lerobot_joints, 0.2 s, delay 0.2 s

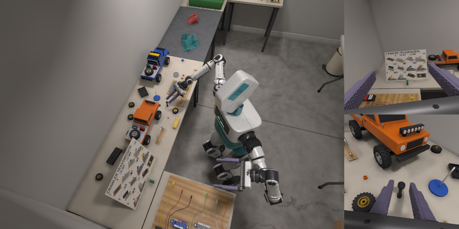R joints 81 119 -110 120 -75 10 -28, 393 -501 881, 81 11 -58, 13 -99 0, 38. L joints 14 76 59 117 -68 87 6, 364 366 1307, 82 -48 -30, -50 -86 1, 128. Torso joints 330. Base. Camera 634 659 2441, -12 -54 -84, -95 32 -7
{"right_j1.pos": 81.1, "right_j2.pos": 119.0, "right_j3.pos": -110.4, "right_j4.pos": 119.7, "right_j5.pos": -75.2, "right_j6.pos": 9.9, "right_j7.pos": -28.0, "right_grip.pos": 29, "left_j1.pos": 13.6, "left_j2.pos": 75.8, "left_j3.pos": 59.0, "left_j4.pos": 116.7, "left_j5.pos": -68.3, "left_j6.pos": 87.4, "left_j7.pos": 5.9, "left_grip.pos": 100, "t1.pos": 329.7, "forward.pos": 0.0, "left.pos": 0.0, "turn_left.pos": 0.0}

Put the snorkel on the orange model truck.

{"right_j1.pos": 80.5, "right_j2.pos": 112.8, "right_j3.pos": -116.3, "right_j4.pos": 115.8, "right_j5.pos": -75.5, "right_j6.pos": 2.8, "right_j7.pos": -28.4, "right_grip.pos": 29, "left_j1.pos": 13.7, "left_j2.pos": 75.8, "left_j3.pos": 59.1, "left_j4.pos": 116.7, "left_j5.pos": -68.3, "left_j6.pos": 87.4, "left_j7.pos": 5.9, "left_grip.pos": 100, "t1.pos": 329.7, "forward.pos": 0.1, "left.pos": 0.0, "turn_left.pos": 0.0}
